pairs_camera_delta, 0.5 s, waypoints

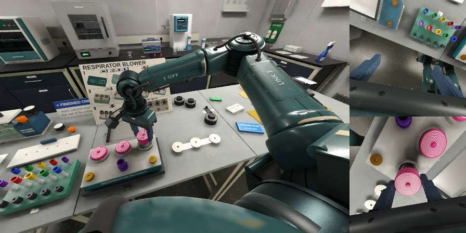R -121 71 451, -1 75 66, -92 -26 29, 53. L -531 131 170, 0 75 66, 90 -29 33, 110. Base. Head -26 41. Camera 476, 0 -75 -66

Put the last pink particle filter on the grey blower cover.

R: position x=-1 y=+11 z=+9 rotation rx=-0.2 ry=+0.0 rz=+0.1 grip=-6 | L: position x=+0 y=+0 z=+0 | head pan=+0.1 tilt=+0.0
